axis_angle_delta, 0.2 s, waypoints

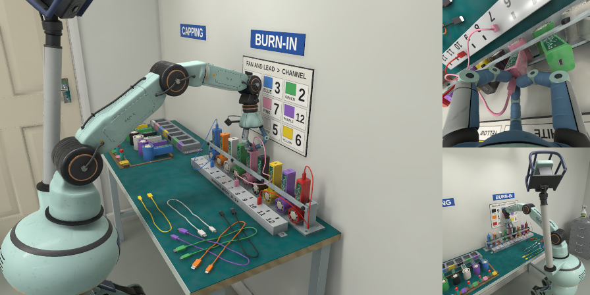R 611 45 163, -1 -16 -99, 87 49 -9, 13, tips 0 -18 133, 8 4 125, -16 7 132. Base. Camera -127 -1037 683, 45 81 -37, 87 -49 -1

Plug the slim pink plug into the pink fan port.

position: 0.2 -0.9 2.3; rotation: 0.99 -0.11 0.10 5.3; gripper: 1.0; thumb: 0.0 0.6 0.0; index: 0.3 0.2 0.7; middle: 0.4 -0.1 0.1
base: 0.0 0.0 0.0
